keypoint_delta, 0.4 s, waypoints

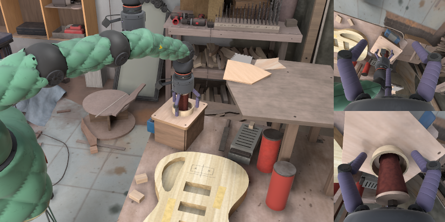R 64 674 1077, 2 100 5, -57 -3 82, 101. L -116 440 1089, 0 100 0, -57 0 82, 102. Camera 812, 0 54 84, 100 0 0

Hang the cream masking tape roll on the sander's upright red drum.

R500492499503500497498499505 L500500500499499499499499499
